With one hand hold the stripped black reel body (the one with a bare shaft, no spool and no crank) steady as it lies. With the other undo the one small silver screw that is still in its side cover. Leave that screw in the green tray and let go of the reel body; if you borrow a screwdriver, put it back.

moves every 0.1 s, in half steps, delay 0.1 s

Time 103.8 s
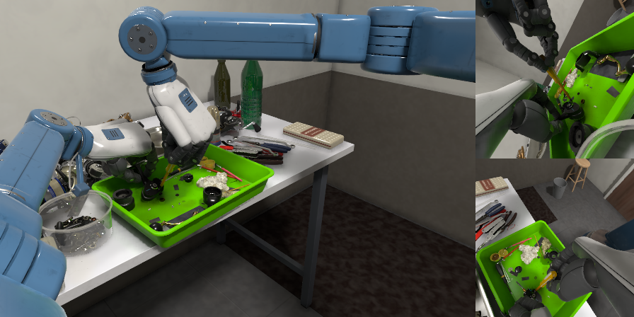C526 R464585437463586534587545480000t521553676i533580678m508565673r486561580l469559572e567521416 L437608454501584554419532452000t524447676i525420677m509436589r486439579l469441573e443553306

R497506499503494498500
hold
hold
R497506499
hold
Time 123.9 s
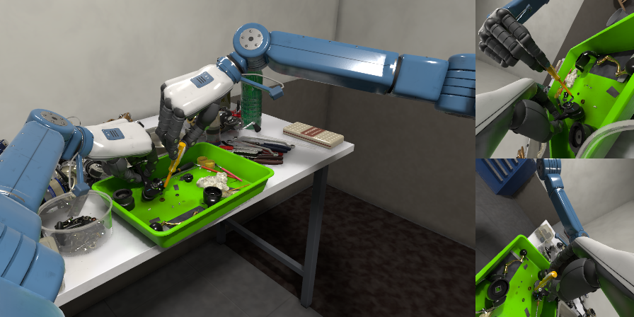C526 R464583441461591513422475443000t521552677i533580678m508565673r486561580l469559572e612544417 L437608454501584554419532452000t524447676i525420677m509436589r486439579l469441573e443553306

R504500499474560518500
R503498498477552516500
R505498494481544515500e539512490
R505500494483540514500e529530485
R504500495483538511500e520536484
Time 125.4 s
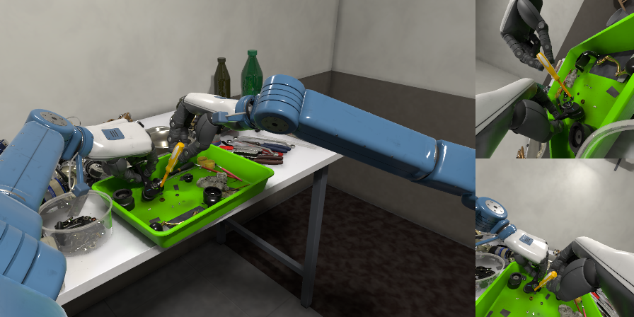C526 R466584440450584520457456579000t521552677i533580678m508565673r486561580l469559572e619582397 L437608454502584554419532452000t524447676i525420677m509436589r486439579l469441573e443553306

R501506487465586519500e363576431
R498504489464584518500e352552436
R496504491465580516500e355534439
R498504489467572515500e365518447
R496502491473558511500e390504459
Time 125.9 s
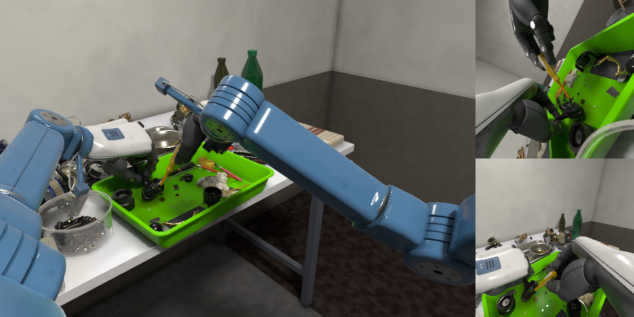C526 R467586438449581529531487594000t521552677i533580678m508565673r486561580l469559572e587601378 L437608454502584554419532452000t524447676i525420677m509436589r486439579l469441573e443553306

R497504492481542508500e420496472 L502508496
R499502496489524502500e452494487
hold
hold
R499498498501500497500
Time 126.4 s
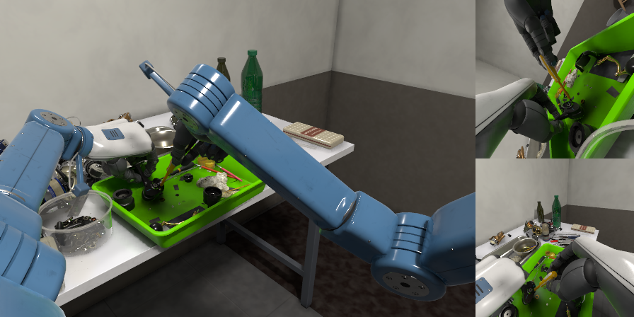C526 R467586437452582532555500584000t521552677i533580678m508565673r486561580l469559572e571602371 L437608454501584554419532452000t525447676i525420677m509436589r486439579l469441573e443553306

hold
hold
hold
R501498497
L501508494
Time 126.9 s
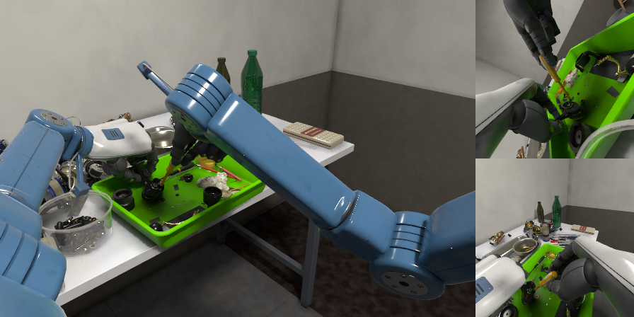C526 R467586437453582532555499584000t521552677i533580678m508565673r486561580l469559572e570601371 L437608454501584554419532452000t525447676i525420677m509436589r486439579l469441573e443553306

hold
hold
hold
hold
Rt506522492
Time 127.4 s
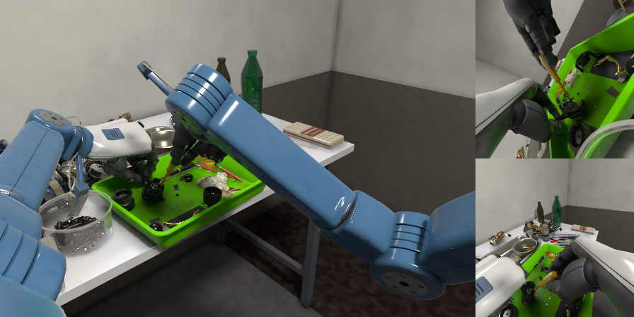C526 R467586437453582532555499584000t521552677i533580678m508565673r486561580l469559572e570601371 L437608454502584554419532452000t525447676i525420677m509436589r486439579l469441573e443553306

Lt503476491i502525490
hold
L502508496
hold
L501508494
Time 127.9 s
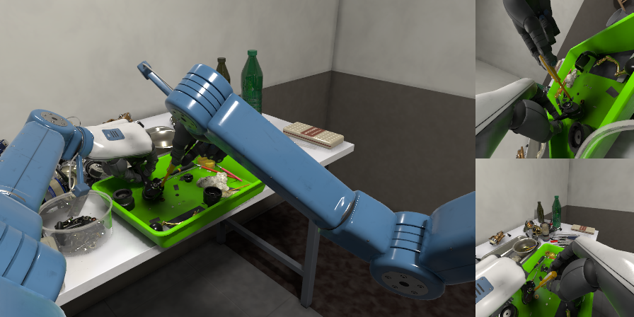C526 R467586437453582532555499584000t521552676i533580678m508565673r486561580l469559572e570601371 L437609454502584554419532452000t523446676i523420677m509436589r486439579l469441573e443553306

hold
hold
hold
R502496499
R503494498
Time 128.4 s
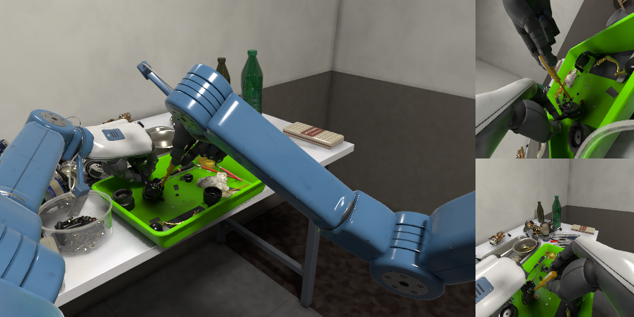C526 R467586437453582532555499584000t521552676i533580678m508565673r486561580l469559572e570601371 L437609453502584554419532452000t523446676i523420677m509436589r486439579l469441573e443553306

R504494499
R504498499
hold
hold
hold
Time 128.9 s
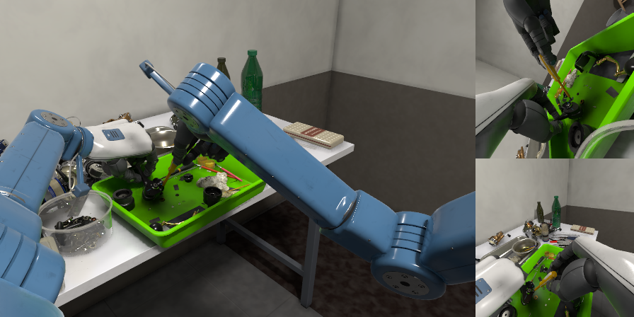C526 R468586437453582532555500584000t521552676i533580678m508565673r486561580l469559572e571601371 L437609453502584554419532452000t523446676i523420677m509436589r486439579l469441573e443553306

R499496498
R499494498
R499494498
hold
hold
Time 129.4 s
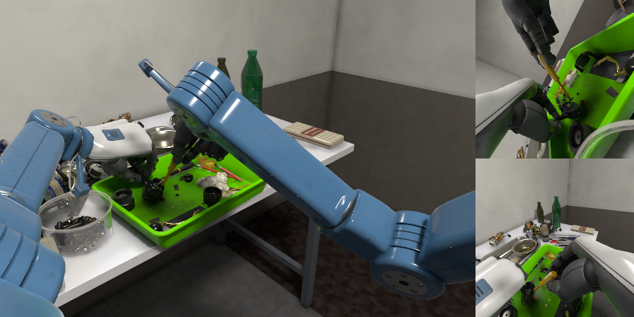C526 R467585437453582532555499584000t521552676i533580678m508565673r486561580l469559572e570601372 L437609453502584554419532452000t523446676i523420677m509436589r486439579l469441573e443553306

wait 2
R499500498
R496504501
R494508502 Lt503476491
R494510502
R493512500
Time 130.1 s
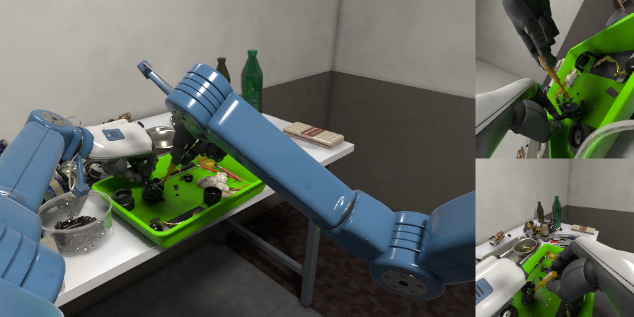C526 R467586438453582532555499583000t521553676i533580678m508565673r486561580l469559572e570601371 L437609453501584554419532452000t523446676i523420677m509436589r486439579l469441573e443553306

R493514500
R496512501 L502510496
R496510501
hold
R496510501
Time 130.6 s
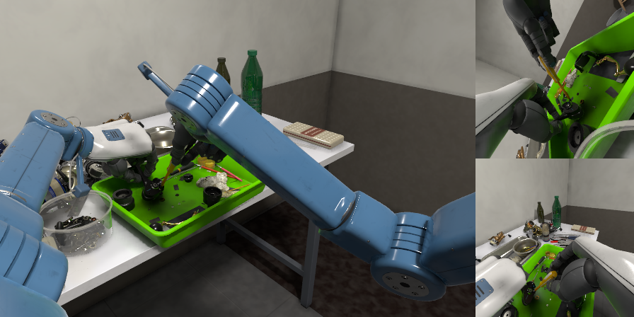C526 R467587438452582532555499583000t521553676i533580678m508565673r486561580l469559572e570601371 L437609453501584554419532452000t522446676i523420677m509436589r486439579l469441573e443553306

hold
hold
hold
R497510499502498499500
R497508499505490497500
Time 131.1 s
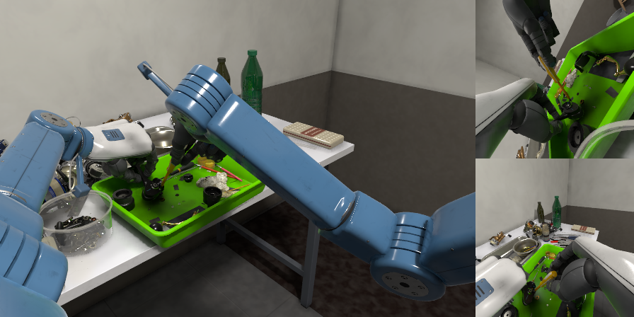C526 R467586438452582532555499584000t521553676i533580678m508565673r486561580l469559572e570602371 L437609453501584554419532452000t522446676i523420677m509436589r486439579l469441573e443553306

R498508501508482494500
R498508504512474492500
R498508504515468490500
R499508503516466492500
R499508503516466492500
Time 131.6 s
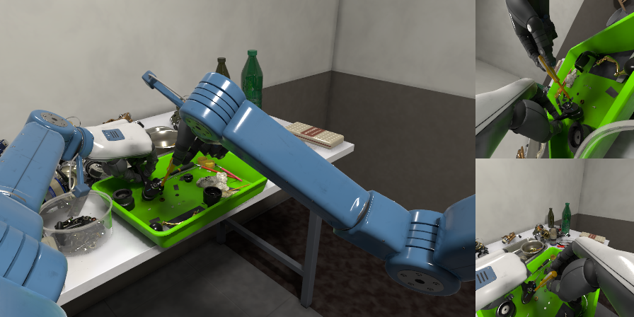C526 R467586438451582531539488591000t521553676i533580678m508565673r486561580l469559572e579602374 L437609453501584554419532452000t522446676i523420677m509436589r486439579l469441573e443553306

R495506503515466490500
R495506503515466490500
R496506505515464490500
R496506505515464490500
R495506503515466490500
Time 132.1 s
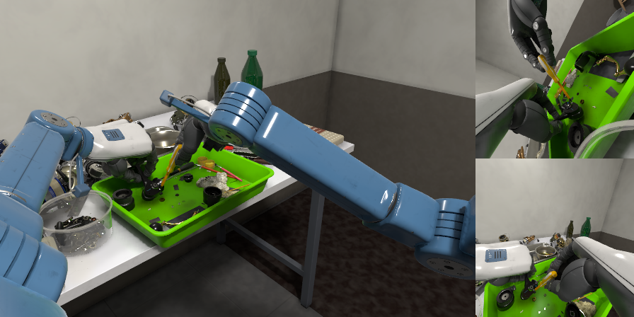C526 R467586439450582528507472596000t521553676i533580678m508565673r486561580l469559572e594599381 L437609453501584554419532452000t522446676i523420677m509436589r486439579l469441573e443553306

R494506502515466490500
R498508504514464493500
R498508504514464493500
R495506503513466491500
R494506502513466491500
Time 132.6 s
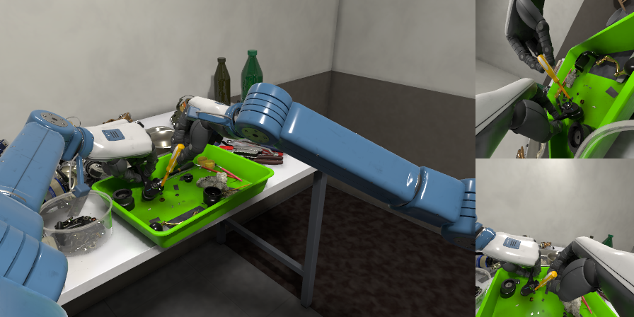C526 R466586440450583524475460588000t521553676i533580678m508565673r486561580l469559572e608593388 L437609453501584554419532452000t522446676i523420677m509436589r486439579l469441573e443553306

R494506502515464490500
R495506503515464490500
R497508502514466493500
R498508504513466494500
R498508501514466493500
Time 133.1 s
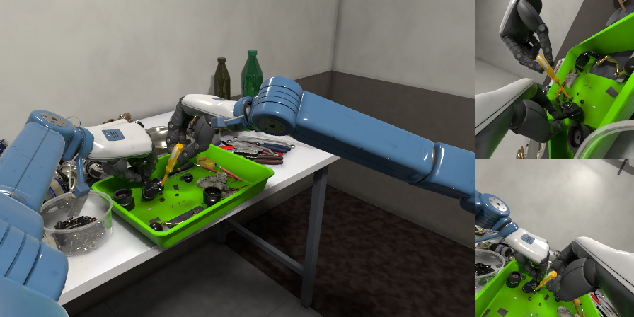C526 R465585440452585520445452569000t521553676i533580678m508565673r486561580l469559572e618582396 L437609453501584554419532452000t522446676i523420677m509436589r486439579l469441573e443553306

R498506504514466493500
R497508502514464493500
R497506502514464493500
R495506503512466492500
R495506503512468492500
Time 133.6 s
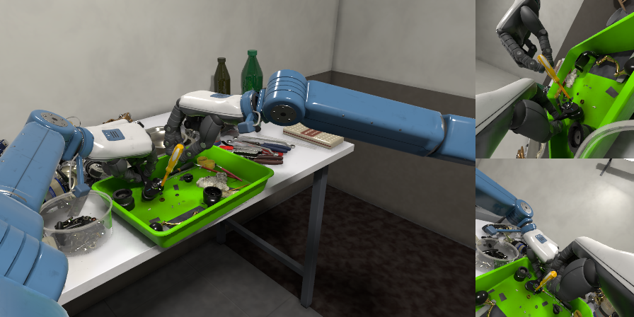C526 R465585441452586517424450540000t521553676i533580678m508565673r486561580l469559572e626567405 L437609453501584554419532452000t522446676i523420677m509436589r486439579l469441573e443553306

R498506501513470494500
R498508501511472495500
R496506501510474493500
R497506502510476493500
R497506502508478494500
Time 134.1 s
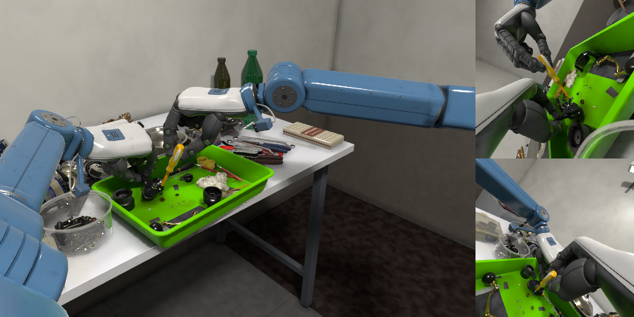C526 R465585441454587515413452512000t521553676i533580678m508565673r486561580l469559572e627553412 L437609453501584554419532452000t522446676i523420677m509436589r486439579l469441573e443553306

R496506501508478494500
R496506501508478494500
R496506498510478493500
R494506499510478493500
R494508499508478494500
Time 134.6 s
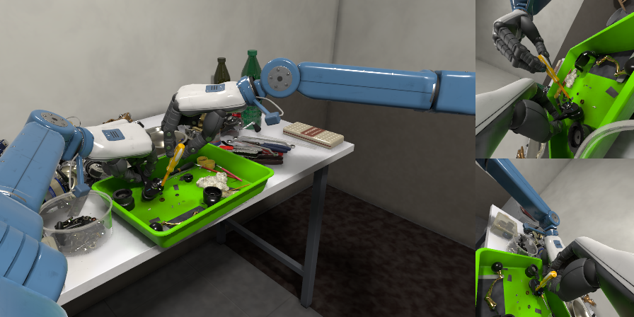C526 R465585442455588514411456490000t521553676i533580678m508565673r486561580l469559572e625547414 L437609453501584554419532452000t522446676i523420677m509436589r486439579l469441573e443553306

R497506502508478494500
R497508499510478493500
R496508498511478495500
R496508498511478495500
R496508498510478493500 Lt503477491i505526489
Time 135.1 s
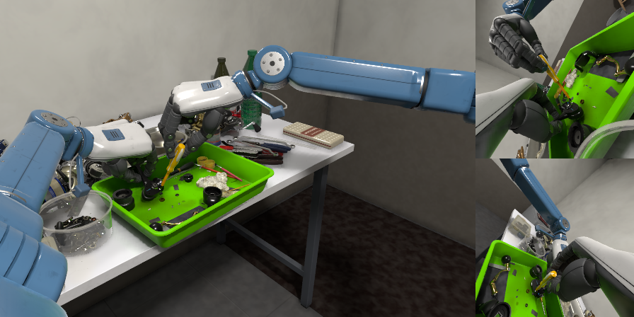C526 R464584441457589513414463466000t521553676i533580678m508565673r486561580l469559572e619548415 L437609453501584554419532452000t522446676i523420677m509436589r486439579l469441573e443553306

R495508496510480493500
R494508499510478493500
R496508501510478493500
R496506501510476493500
R495506496512476492500
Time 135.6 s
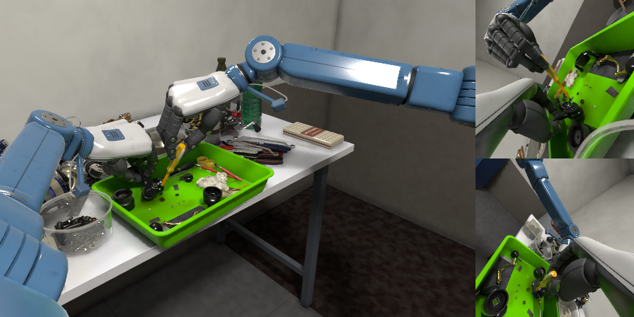C526 R464585441459590513421471446000t521553676i533580678m508565673r486561580l469559572e611548416 L437609453501584554419532451000t523441674i526426676m509436589r486439579l469441573e443554306

R496498498512474492500 Lt501480492i501518492
R498496494513472494500 L503494493
R502494496497508502500 Lt502480492i503518492
hold
Lt503480492
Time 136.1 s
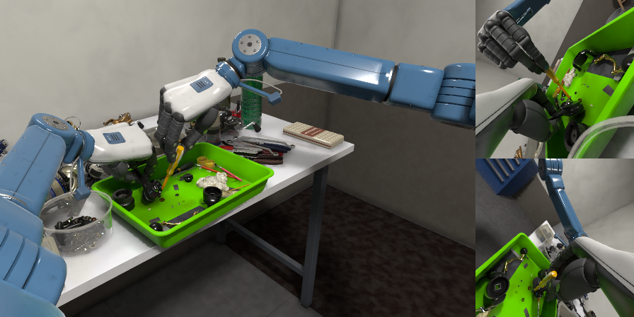C526 R463586441460591512428477435000t521553676i533580678m508565673r486561580l469559572e608547416 L437611453501584554419532452000t521441674i524426676m509436589r486439579l469441573e443554306

R501496497 Lt503481492
Li502518492
R501498497 L501500494t501488495i501512495m500499497r500498497l500499498
L504502495t499506502i498493503m500503516r500504514l501504512
L503502493t500505502i500494503
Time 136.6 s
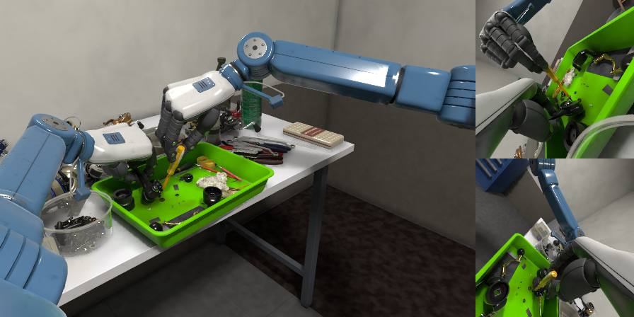C526 R463586441460591512425475438000t521553676i533580678m508565673r486561580l469559572e609548416 L437611453501584553419532452000t521441674i524426676m509435589r486439579l469440572e443554306

L503502493i500496502
L503502493t500500501i500502501m499499503
L503502493i500504500r500500501
L501500494t500498500i500505499
L501500494t500497500
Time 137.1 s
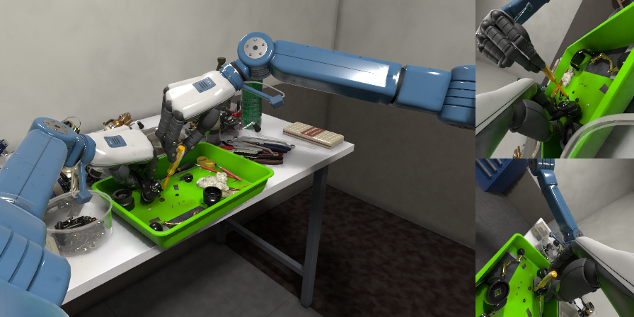C526 R463586441460591512425475438000t521553676i533580678m508565673r486561580l469559572e609548416 L437613453501584553418532452000t521445676i523422679m509438605r486443593l470445585e444555306

Lt500499499i500503499
Lt501489496i502513496m500500497r500499497l501499498
Lt503479492i504523491m500500495r500500496l501499496
Lt503477491i505523490r500500496l501499496
R502494496 L502494492t502485494i503514494m500500495r500500496l501499496
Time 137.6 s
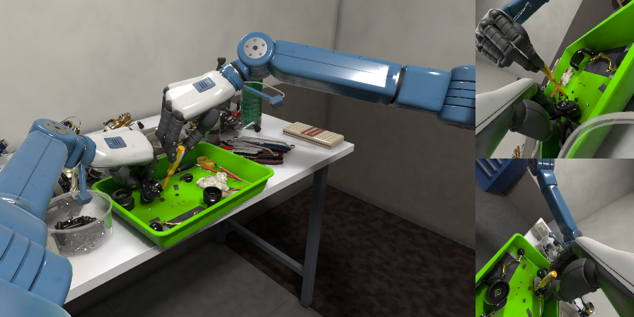C526 R463586441460591512425475438000t521553676i533580678m508565673r486561580l469559572e609548416 L437613453501584553419532452000t521443676i524428678m509438601r486443590l470444582e444555306

R504490495 L499492488t501491496i502508496
R505484494 L498490487t501496497i501504498m500500499l501500499
R505482494 L498488487t500506499i499493500m500500503r500500503l501500502
R505484494 L499490488t500514501i498483502m500498505l500501502
R505484494 L499492491t500514502i498483502m500500503r500500503l499501503
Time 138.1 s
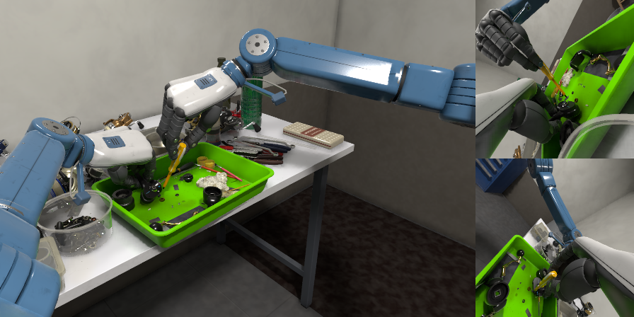C526 R465583441460591512425475438000t521553676i533580678m508565673r486561580l469559572e611547416 L437612451501584554419532451000t521446674i524423677m509438600r486443589l471443580e441557303

R504488495 Lm500500503r500500503l500500502
R502490496 L501492494t500502501r500500503l500500503
R502494496 L500492493m500500502
L500492493m500501502l500501502
L500490490t500499500
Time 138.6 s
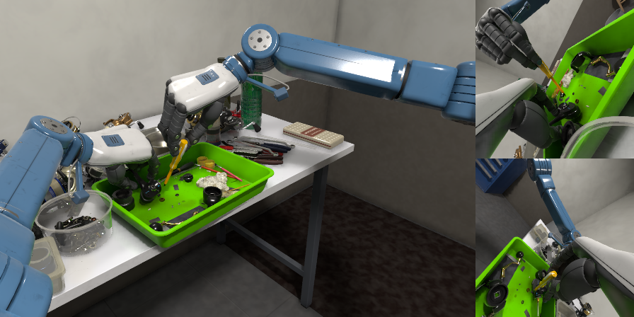C526 R466581440460591512425475438000t521553676i533580678m508565673r486561580l469559572e611546416 L437611451501584553418532451012t521457677i522409679m509437604r486443593l470444584e440557302

L500488490
L500488490
L502486489t500499500l501500500
L502486489
L500488490
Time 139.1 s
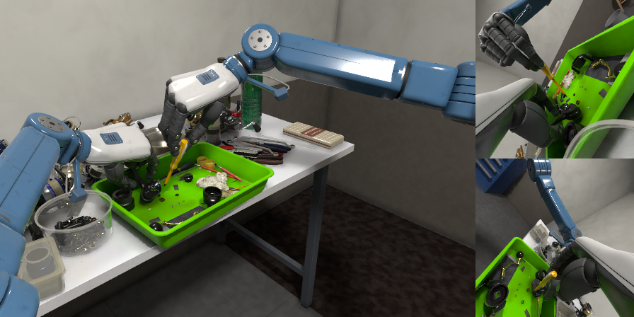C526 R466581440460591512425475438000t521553676i533580678m508565673r486561580l469559572e611546416 L437609449501584554418532452011t521456677i522409679m509438606r486443593l470445585e438558300

L500492493
hold
hold
L502496496
hold
L499496498
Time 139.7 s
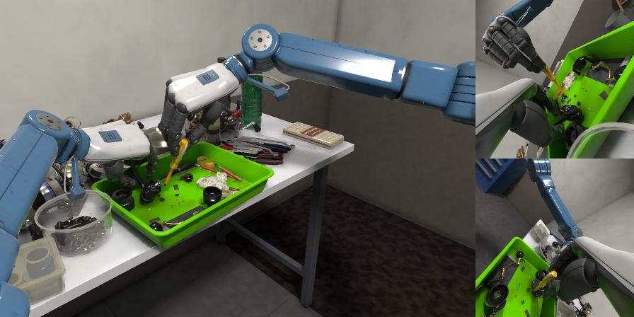C526 R466581440460591512425475438000t521553676i533580678m508565673r486561580l469559572e611546416 L437608449501584554419532452010t521456677i522409679m509438606r486443593l470445585e437558299

L497496499
L497496499
hold
L498496497
Li500502500
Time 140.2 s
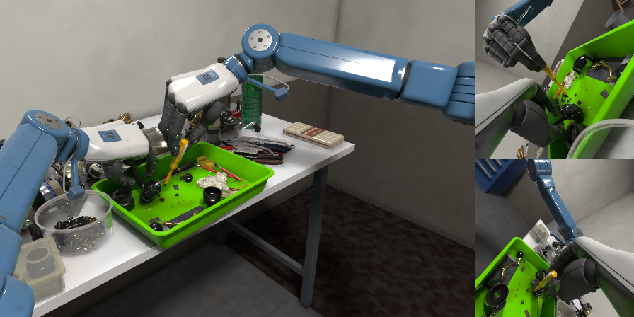C526 R466581440460591512425475438000t521553676i533580678m508565673r486561580l469559572e611546416 L436608449501584553418532452010t521456677i522409679m509438606r486443593l470445585e438557300

L501496497t500496500i500505500
Li500506500
Lt500496500i500506500
Lt500496500i501506500
Lt500496500i501506500
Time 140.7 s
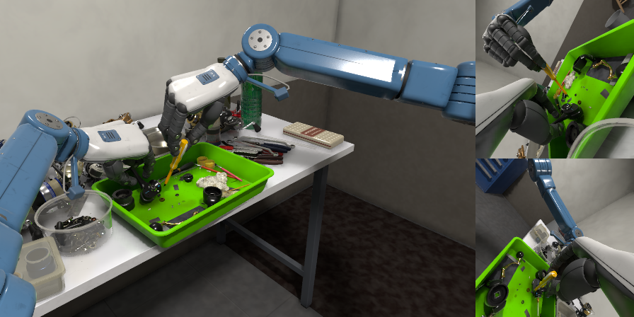C526 R466581440460591512425475438000t521553676i533580678m508565673r486561580l469559572e611546416 L436608450501584553419532452003t521451677i522416679m509438606r486443593l470445585e438557300

Lt500496500i501506500
Lt501497499i501505498
Lt501487495i502515494m500500496r500499497l500499497
Lt502477491i504524489m500501495r500500496l501500496
Lt503473490i505527488m500500495r500500496l501500496
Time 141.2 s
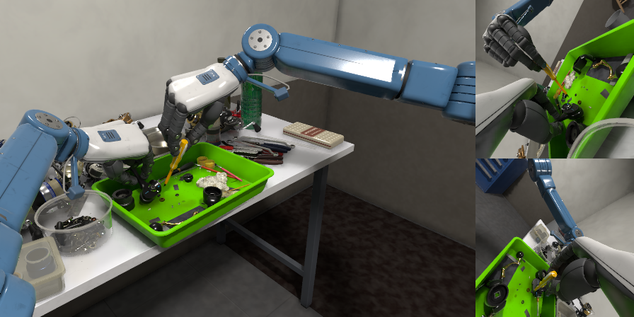C526 R466581440460591512425475438000t521553676i533580678m508565673r486561580l469559572e611546416 L436608450501584553419532452000t521449676i523421679m509438603r486442591l470444583e438557300

Lm500500495r500500496l501499496
Li501527488m500500496r500500496l501499496
Lm500500496r500499496l500499497
Lt504475490i493526488m500500496r499499496l500500497
Lt505475490i492526488m500500496r499499496l500499497
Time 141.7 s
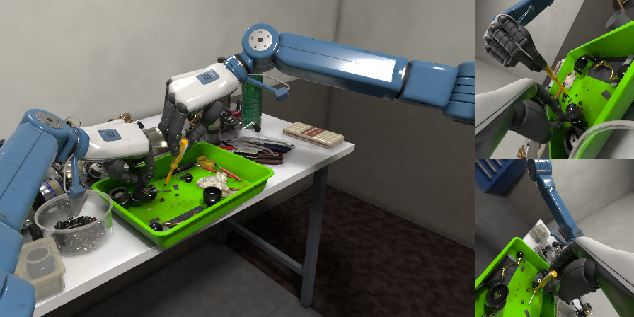C526 R466581440460591512425475438000t521553676i533580678m508565673r486561580l469559572e611546416 L437608450501584554419532451000t520447676i533423678m509438595r486442584l470443576e438557300

L498498494502498499500t507475491m500500496r499499496l500499497
L499496496503494498500t512475491i502526489m500499496
L502496496507490496500i505525490r500498498l500499498
L502496496510484493500t513474490m500498498
L502496496512482492500
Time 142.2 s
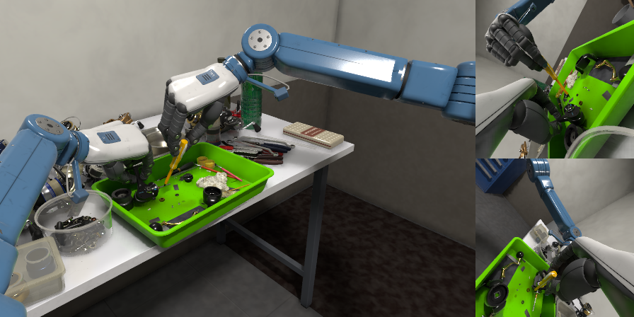C526 R466581440460591512425475438000t521553676i533580678m508565673r486561580l469559572e611546416 L436608450500583556423536448000t520448676i530423679m509437590r486441580l469441573e437560297

L501496497513482491500t508474490i495527487r499498499
L502496499513482491500t508475491i494528487e500532476
L502496499512480492500t510475491
L500496500512480492500t512475491i499527488
L502498499513482491500t513474490i501526488
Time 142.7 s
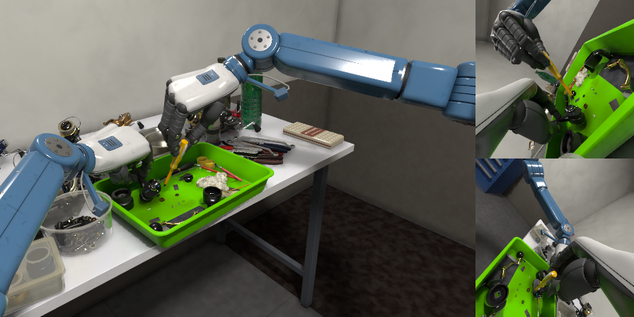C526 R466581440460591512425475438000t521553676i533580678m508565673r486561580l469559572e611546416 L436607450496577563436547439000t519448676i525422678m509436589r485439579l469441572e434569288

L500496500513482491500i505524490
L501502497510484493500t504474490i500526488
L503508498507488496500t501474490i494528486
L502506499505492497500
L502506499503494498500
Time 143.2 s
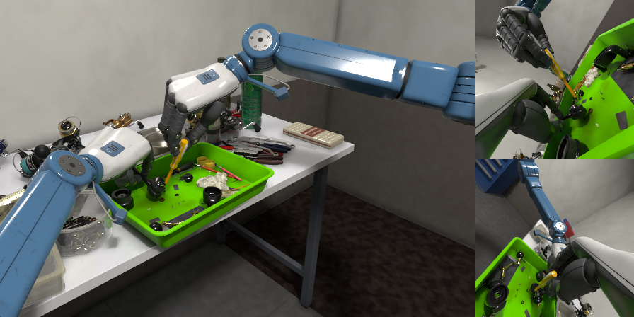C526 R466581440460591512425475438000t521553676i533580678m508565673r486561580l469559572e611546416 L436607451492572569449556435000t526447676i527423678m509436589r485439579l469441572e435576282

Lt508474490i504522491
hold
hold
hold
hold
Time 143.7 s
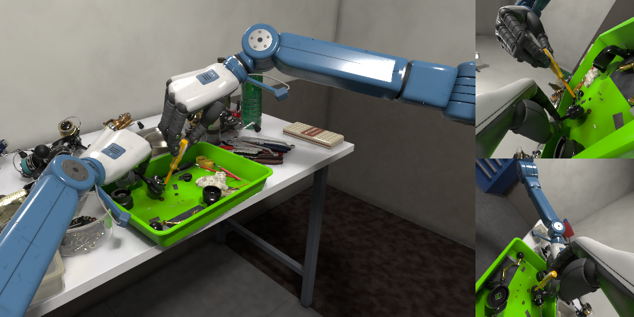C526 R466581440460591512425475438000t521553676i533580678m508565673r486561580l469559572e611546416 L436607452491571570450557435000t524447676i523423678m509436589r485439579l469441572e436577282

L501498497
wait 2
Lt507476491i504522491
Lt504488496i502510496
Lt501500500i500499500
L499498498t500501500
hold
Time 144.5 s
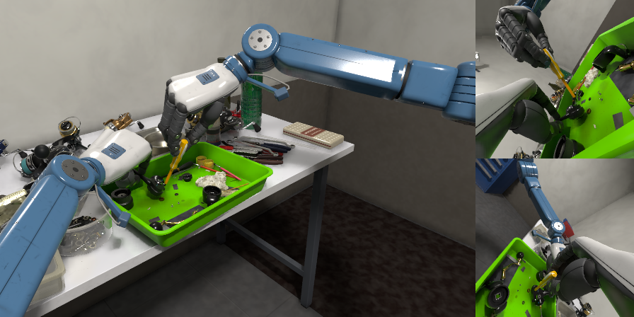C526 R466581440460591512425475438000t521553676i533580678m508565673r486561580l469559572e611546416 L436607451491571570450557435000t523449676i523422678m509436589r485439579l469441572e436577282

Lt501500500i499500500
Lt501500500i500499500
Lt500504500i499494500m500501502r500501501l500501501
Lt499508499i498488499m500503505r500502506l501502505
Lm500504507r500502505l501502504
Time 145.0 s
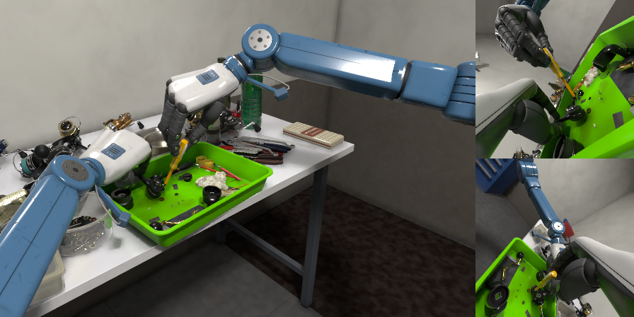C526 R466581440460591512425475438000t521553676i533580678m508565673r486561580l469559572e611546416 L435607452491571570450557435004t523453676i523418678m509437591r485440580l468442573e436577282

Lt499503500i499495500m500501509r500502509l501502508
Lt499502501m500500506
L499498496m500500505r500501507l501501505
Lt499502501m500500503r500500503
Lt499503501m500500503r500500502l501500502
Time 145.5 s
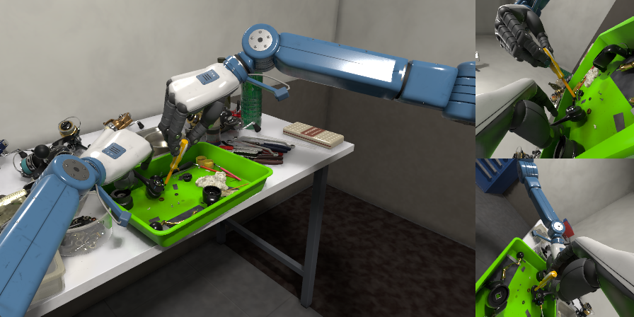C526 R466581440460591512425475438000t521553676i533580678m508565673r486561580l469559572e611546416 L436607452491571570450557435009t522456676i522410678m509440601r486443592l470445583e436577282

L501498494m499499503r500500501
hold
L501498494500502500500t499503501i501501500m499499502
L502500492498504501500t499504501
L502500492495508503500
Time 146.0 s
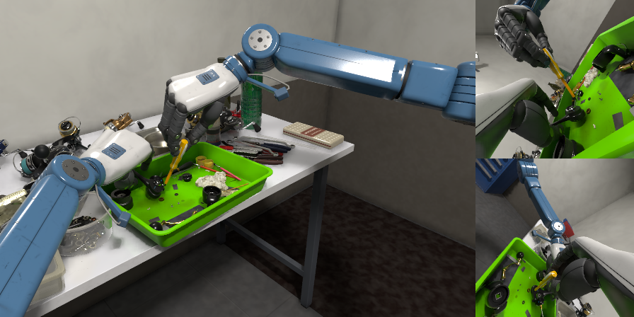C526 R466581440460591512425475438000t521553676i533580678m508565673r486561580l469559572e611546416 L436607451491572569449557435010t520456677i523411678m508439605r486443593l470445584e436577282

L500500493493512507500
L499500496491516508500t501504500
L498498497488522508500t501505500
L499498498487524509500m499500500
L499496498486524512500t501505501
